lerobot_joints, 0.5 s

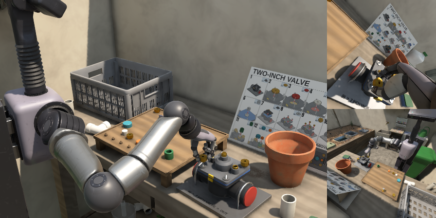R joints 145 101 50 123 74 74 -152, 428 -335 140, 0 0 -100, 100 -4 0, 19, tips 12 24 104, 20 55 105, 4 55 105, -8 37 47. Torso joints 774. Base. Camera -179 -1133 768, 47 78 -42, 85 -53 -4
{"j1.pos": 144.7, "j2.pos": 100.8, "j3.pos": 50.5, "j4.pos": 123.1, "j5.pos": 73.5, "j6.pos": 74.2, "j7.pos": -151.9, "grip.pos": 23, "thumb_x.pos": 12.2, "thumb_y.pos": 23.7, "thumb_z.pos": 104.3, "index_x.pos": 19.7, "index_y.pos": 54.7, "index_z.pos": 104.8, "middle_x.pos": 4.5, "middle_y.pos": 55.2, "middle_z.pos": 104.7, "ring_x.pos": -8.3, "ring_y.pos": 36.6, "ring_z.pos": 46.5, "t1.pos": 773.9, "forward.pos": 0.0, "left.pos": 0.0, "turn_left.pos": 0.0}

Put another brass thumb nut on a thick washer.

{"j1.pos": 144.0, "j2.pos": 101.3, "j3.pos": 49.7, "j4.pos": 123.4, "j5.pos": 72.5, "j6.pos": 73.1, "j7.pos": -151.8, "grip.pos": 5, "thumb_x.pos": 13.6, "thumb_y.pos": 36.7, "thumb_z.pos": 100.9, "index_x.pos": 18.7, "index_y.pos": 49.0, "index_z.pos": 103.6, "middle_x.pos": 5.0, "middle_y.pos": 49.6, "middle_z.pos": 102.6, "ring_x.pos": -8.3, "ring_y.pos": 36.7, "ring_z.pos": 46.6, "t1.pos": 773.9, "forward.pos": 0.0, "left.pos": 0.0, "turn_left.pos": 0.0}
